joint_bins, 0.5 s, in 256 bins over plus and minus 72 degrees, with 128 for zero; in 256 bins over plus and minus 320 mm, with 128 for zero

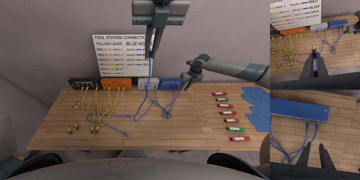R joints 81 58 -96 101 83 -78 44, 585 -381 118, 0 0 -100, 0 -100 0, 29. L joints 131 10 -93 107 117 -85 95, 457 -59 502, 21 1 -98, 0 -100 -1, 12. Torso joints 833. Base. Head 0 52. Camera 131 -2 701, 61 0 -79, 0 -100 0

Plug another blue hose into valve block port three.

128 128 128 128 128 128 128 59 110 119 115 137 118 146 140 1 128 128 128 128 128 128
